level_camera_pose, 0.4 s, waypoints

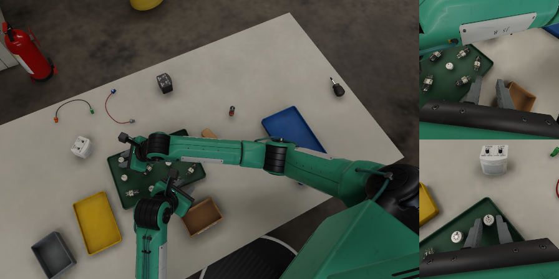R -268 1047 366, -68 73 4, 7 1 100, 28. L -43 951 248, 36 77 53, 83 0 -56, 28. Camera 1067, 3 92 39, 100 -3 0
R433762341432573504507501600028 L489738312536577553583500444028

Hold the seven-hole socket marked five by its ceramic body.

R433762342432573504507501600001
